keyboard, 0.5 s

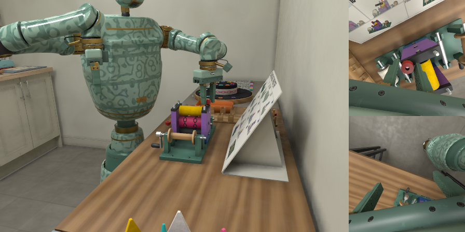R -259 164 868, 0 100 0, -31 0 95, 110. L 124 257 1006, 0 100 0, -82 0 -57, 33. Base. Camera 424, -1 30 95, 100 3 0

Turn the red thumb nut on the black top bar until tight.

L> f1 q59
